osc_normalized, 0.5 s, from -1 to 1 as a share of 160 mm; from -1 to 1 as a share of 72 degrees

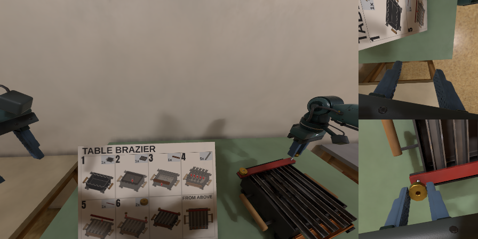R 464 -502 153, 1 0 -100, -21 98 0, 27. L 306 312 315, 0 0 -100, -96 28 0, 50. Base. Camera 120 -5 509, 88 -5 -48, -5 -100 0

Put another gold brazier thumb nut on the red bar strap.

[0.007, 0.003, -0.118, 0.000, 0.000, 0.000, 0.99, 0.000, 0.000, 0.000, 0.000, 0.000, 0.000, 0.08, 0.000, 0.000, 0.000]
